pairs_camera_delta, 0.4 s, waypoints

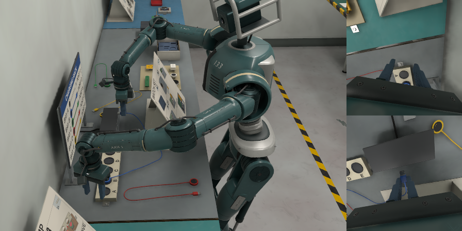R -218 -17 1809, 0 84 55, -3 -55 84, 14. L -267 262 1403, 0 83 56, -93 -21 31, 48. Base. Camera 1951, 0 -83 -56

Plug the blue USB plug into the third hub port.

R: position x=+9 y=+34 z=+27 rotation rx=+0.0 ry=+0.0 rz=+0.0 grip=-14 | L: position x=+0 y=+1 z=+1 rotation rx=-0.4 ry=+0.0 rz=+0.3 | base forward=+0 left=+0 turn_left=+0.0
